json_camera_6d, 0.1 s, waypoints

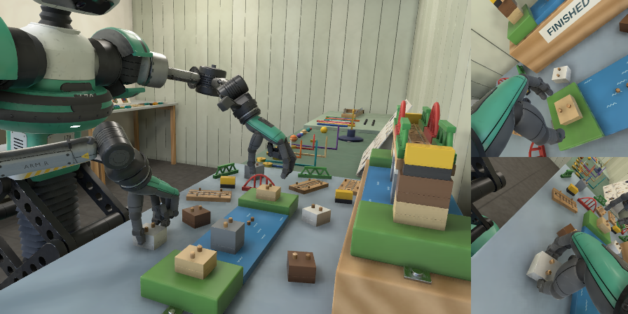R -169 147 682, -2 97 24, 38 -21 90, 40, tips 15 19 124, 24 73 125, 6 74 125, -10 40 65, -21 39 58. L 83 34 860, -2 97 24, -94 -10 32, 65, tips 15 -7 124, 24 -86 125, 6 -87 125, -10 -41 64, -22 -40 58. Base. Camera 331, 2 -97 -23
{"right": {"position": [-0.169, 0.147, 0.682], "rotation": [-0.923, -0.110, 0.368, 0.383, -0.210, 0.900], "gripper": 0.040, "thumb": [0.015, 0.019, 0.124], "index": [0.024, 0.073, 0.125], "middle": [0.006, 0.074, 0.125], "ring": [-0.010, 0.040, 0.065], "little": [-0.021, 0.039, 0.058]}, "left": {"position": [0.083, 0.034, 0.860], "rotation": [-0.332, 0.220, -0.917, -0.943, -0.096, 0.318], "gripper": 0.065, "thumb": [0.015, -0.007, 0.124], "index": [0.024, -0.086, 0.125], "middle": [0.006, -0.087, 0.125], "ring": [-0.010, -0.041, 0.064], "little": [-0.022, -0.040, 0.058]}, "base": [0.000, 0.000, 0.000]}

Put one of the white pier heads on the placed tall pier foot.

{"right": {"position": [-0.168, 0.145, 0.683], "rotation": [-0.923, -0.110, 0.368, 0.383, -0.210, 0.900], "gripper": 0.025, "thumb": [0.016, 0.033, 0.122], "index": [0.023, 0.065, 0.124], "middle": [0.006, 0.067, 0.124], "ring": [-0.010, 0.040, 0.062], "little": [-0.020, 0.039, 0.055]}, "left": {"position": [0.080, 0.024, 0.892], "rotation": [-0.189, 0.233, -0.954, -0.982, -0.063, 0.179], "gripper": 0.065, "thumb": [0.015, -0.007, 0.124], "index": [0.024, -0.086, 0.125], "middle": [0.006, -0.086, 0.125], "ring": [-0.010, -0.040, 0.066], "little": [-0.021, -0.039, 0.059]}, "base": [0.000, -0.001, 0.000]}
